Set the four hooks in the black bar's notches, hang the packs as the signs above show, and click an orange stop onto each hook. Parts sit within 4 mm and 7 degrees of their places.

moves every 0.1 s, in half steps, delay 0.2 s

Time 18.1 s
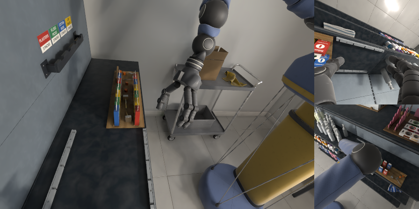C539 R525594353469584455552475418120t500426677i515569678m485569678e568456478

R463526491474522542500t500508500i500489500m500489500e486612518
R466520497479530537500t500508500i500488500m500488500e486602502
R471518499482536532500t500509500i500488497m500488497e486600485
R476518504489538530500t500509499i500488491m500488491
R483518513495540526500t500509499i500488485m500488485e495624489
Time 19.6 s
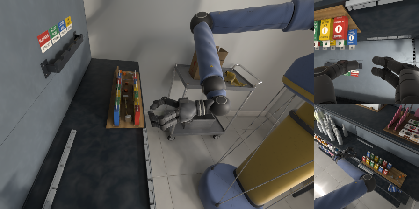C539 R507599360406534509489497401031t500469659i515523660m485523660e567536478

R481478538514520476500
R478480541511518472500t500505500
R475482546508514469500t500501499i500498499m500498499
R472482551506510467500t500501500i500499500m500499500
R472486557504506468500t500501500
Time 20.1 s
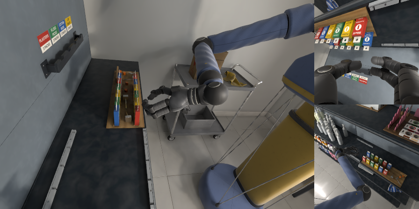C539 R502594370419550531472514405020t500477659i515520660m485520660e580566477

R471488562501502467500i500501500m500501500
R470492566497498466500
R471496572495496464500
R472500576491494467500
R473504578487492468500
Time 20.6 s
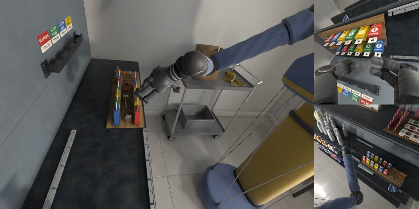C539 R494591386442574534475524406018t500478659i515519660m485519660e595590468

R476510583484488469500
R479516584482484472500
R482520588479482477500
R486524588478482481500
R492524570484486486500
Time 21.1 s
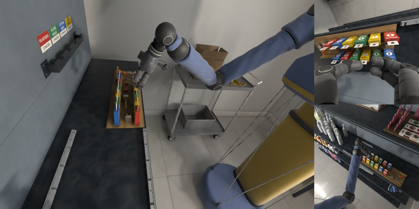C539 R487594408465592517492515401019t500479659i515520660m485520660e606604450

R499518542490492492500
R501508518495496497500
hold
R502496499
hold
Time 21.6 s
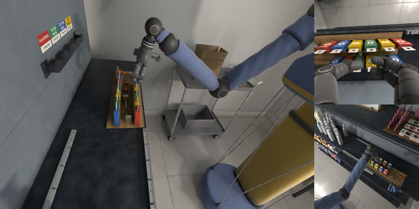C539 R485600423476597499505500400019t500479659i515520660m485520660e610607438

hold
hold
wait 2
R505494497
R505492497
hold
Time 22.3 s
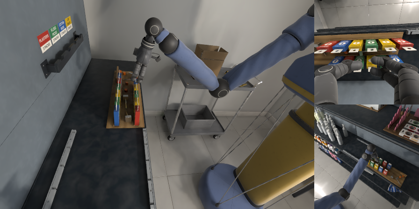C539 R485600423475597499504500400019t500479659i515520660m485520660e610606438

hold
hold
B501497501
B504489505
B509478509
